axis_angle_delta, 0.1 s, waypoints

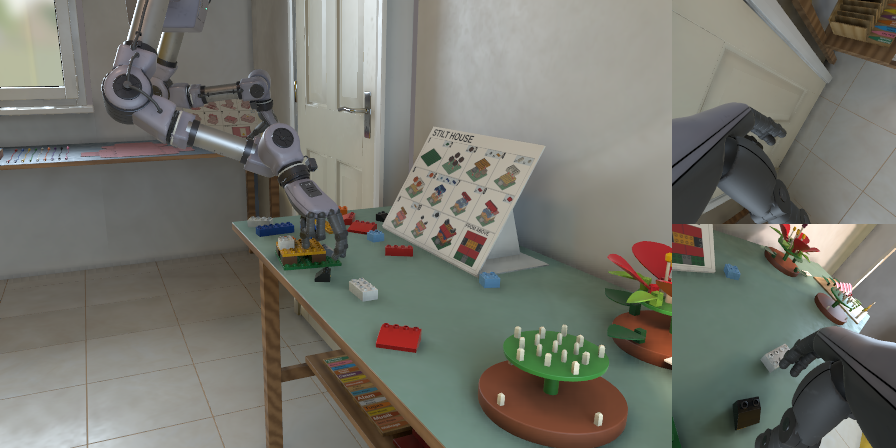R 326 -514 74, 1 0 -100, 63 -78 0, 76, tips 15 1 124, 25 92 126, 5 92 125, -11 40 66, -27 38 59. L 218 358 152, -47 26 -85, -88 -3 48, 96, tips 15 12 123, 26 -105 124, 5 -106 125, -16 -106 122, -39 -101 104. Base. Camera 203 -1639 428, 13 96 -26, 99 -13 0

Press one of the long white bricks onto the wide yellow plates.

right position: 2.1 -4.4 -0.2; rotation: -0.01 0.03 -1.00 16.7; gripper: 7.6; thumb: 0.0 0.0 0.0; index: 0.0 0.1 0.0; middle: 0.0 0.0 0.0; ring: 0.0 0.0 0.0; little: 0.0 0.0 0.0
left position: 0.1 0.0 0.0; rotation: -0.74 0.66 0.10 0.1; little: 0.0 -0.1 -0.1
base: 0.0 0.0 0.0
